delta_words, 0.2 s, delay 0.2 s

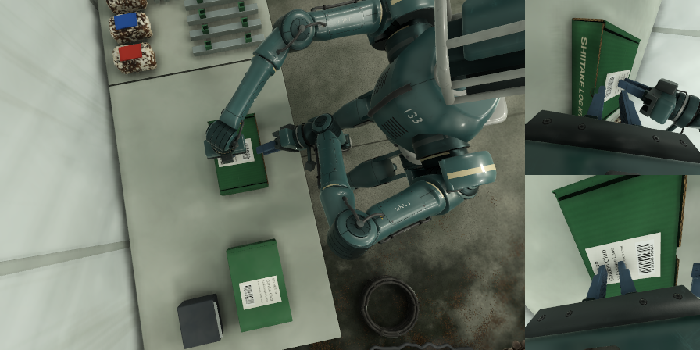R -108 911 197, -4 100 -1, 98 4 18, 21. L 5 880 204, -79 59 -15, -58 -81 -8, 25. Base. Camera 1822, 0 99 14, 100 0 0

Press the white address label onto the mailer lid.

R right 41 up 9 away 8 tipaway 0 open 1 L right 34 up 35 near 81 tipnear 6 cw 7 tipright 6 open 45 B500500500
